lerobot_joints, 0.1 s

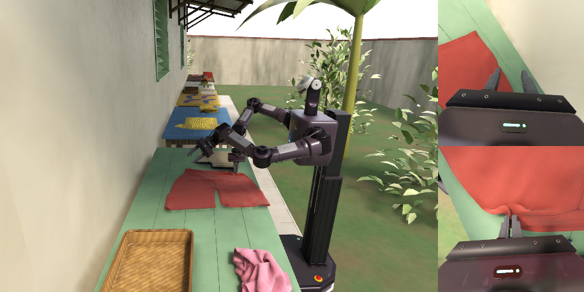R joints 105 44 -122 112 -66 2 65, 430 -199 830, -1 0 -100, 100 0 -1, 4. L joints 76 6 -64 66 -61 -71 -12, 722 11 1011, 79 19 -58, 55 -64 53, 45. Torso joints 682. Base. Camera 675 1459 1625, -7 -93 -35, -100 6 3
{"right_j1.pos": 105.1, "right_j2.pos": 44.5, "right_j3.pos": -122.4, "right_j4.pos": 111.9, "right_j5.pos": -65.9, "right_j6.pos": 2.3, "right_j7.pos": 64.7, "right_grip.pos": 4, "left_j1.pos": 75.6, "left_j2.pos": 6.4, "left_j3.pos": -64.1, "left_j4.pos": 66.3, "left_j5.pos": -61.2, "left_j6.pos": -70.6, "left_j7.pos": -12.4, "left_grip.pos": 41, "t1.pos": 681.9, "forward.pos": 0.0, "left.pos": 0.0, "turn_left.pos": 0.0}

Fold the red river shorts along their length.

{"right_j1.pos": 105.0, "right_j2.pos": 44.4, "right_j3.pos": -122.4, "right_j4.pos": 111.8, "right_j5.pos": -65.8, "right_j6.pos": 2.3, "right_j7.pos": 64.7, "right_grip.pos": 0, "left_j1.pos": 79.1, "left_j2.pos": 12.0, "left_j3.pos": -74.5, "left_j4.pos": 78.1, "left_j5.pos": -62.1, "left_j6.pos": -61.2, "left_j7.pos": 4.0, "left_grip.pos": 41, "t1.pos": 682.5, "forward.pos": 0.0, "left.pos": -0.1, "turn_left.pos": 0.0}
